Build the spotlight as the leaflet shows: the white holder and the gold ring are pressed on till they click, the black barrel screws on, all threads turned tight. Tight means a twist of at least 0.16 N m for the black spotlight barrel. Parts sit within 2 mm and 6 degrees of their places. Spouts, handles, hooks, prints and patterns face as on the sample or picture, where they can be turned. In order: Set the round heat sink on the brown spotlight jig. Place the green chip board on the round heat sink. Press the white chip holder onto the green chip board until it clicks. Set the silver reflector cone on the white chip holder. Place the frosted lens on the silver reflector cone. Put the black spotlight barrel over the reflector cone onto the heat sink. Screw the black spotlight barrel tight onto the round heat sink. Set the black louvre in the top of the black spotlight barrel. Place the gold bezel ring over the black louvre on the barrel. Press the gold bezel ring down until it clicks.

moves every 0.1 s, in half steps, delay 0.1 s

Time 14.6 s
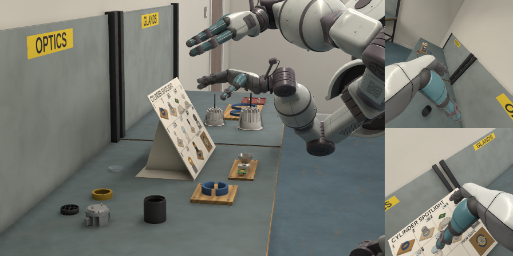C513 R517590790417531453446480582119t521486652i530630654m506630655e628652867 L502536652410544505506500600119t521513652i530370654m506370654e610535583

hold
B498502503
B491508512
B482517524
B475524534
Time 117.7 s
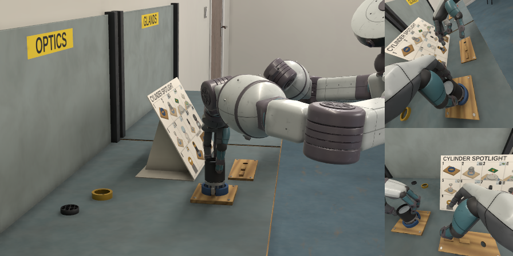C513 R532615732484584448405500530048t521511653i521604655m508555593e613601855 L516626683499600499515499401052t522480653i534409654m509407655e573573560

L498500500500584498500
L498500500498590496500t498491499e436496558
L500500502498580496500t499496500i500502500m500502500
L500500502498562498500t500501500i500499500m500500501
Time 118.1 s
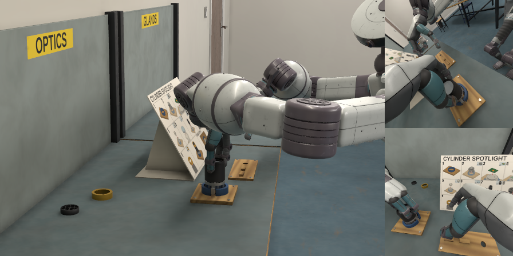C513 R532615732484584448405500530048t521511653i521604655m508555593e613601855 L517626683499600500454500411052t522480653i534409654m509407655e563573568

L500500500498540500500m500499500
Li500499500
L500498500498504498500t499500500i500499500m500499499
Lt499501500i500498500m500498500
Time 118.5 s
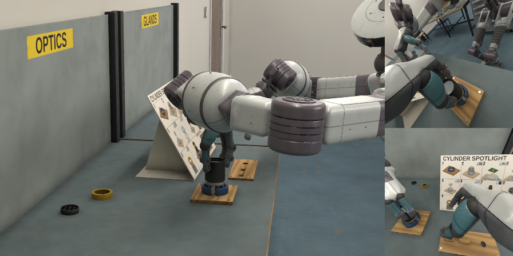C513 R532615732484584448405500530048t521511653i521604655m508555593e614601855 L517626683500600500434499425055t523482654i534407655m509406655e557573575

L500498502500488500500t499505500i500494500m500494500
L500498502500468500500t499505500i500493500
L500498500500444500500e536494462
L500500500500422502500t499500500
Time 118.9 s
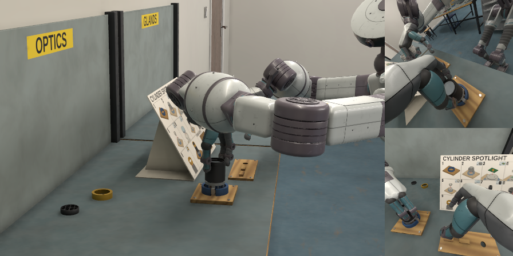C513 R532615733484584447405500530048t521511653i521604655m508555593e614601855 L516626684500600499447499415065t522486654i534401655m509400655e558573573

L500500500502412502500t500498500
L500498500502416502500e557498449
L500498500502422502500
L500498500502426502500
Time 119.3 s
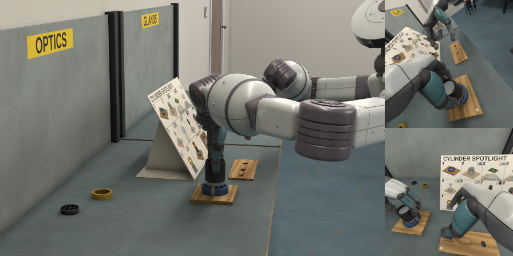C513 R532615732484584447405500530048t521511653i521604655m508555593e613601855 L516625683500600498507498400065t522485654i534400655m509400655e569572563

L500502500502428502500
L500500500502430502500e519496485
L500500500502430502500
L500500500502430502500
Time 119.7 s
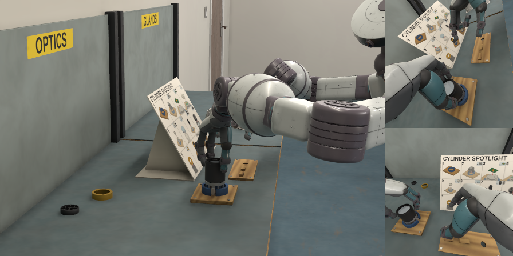C513 R532615732484584447405500530048t521511653i521604655m508555593e613601855 L516626683501600499557498418065t522485654i534400655m509400655e575572558

L500502500500426502500
L498502502498422502500
L498500502498416502500
L500500502498410502500e432480560
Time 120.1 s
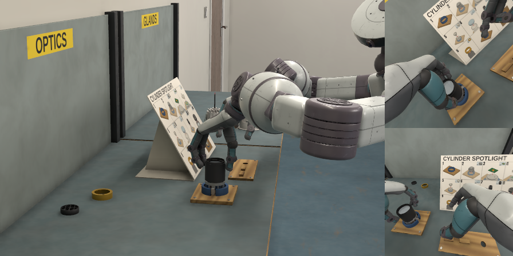C513 R532615732484584448405500530048t521511653i521604655m508555593e613601855 L516626683501600500593499462065t522485654i534400655m509400655e572571561

L498500502498406502500
L498500502498406504500e416474589
L500500500496416502500t500497500i500504500m500504500
L500500500496434502500t500495500i500505500m500506500
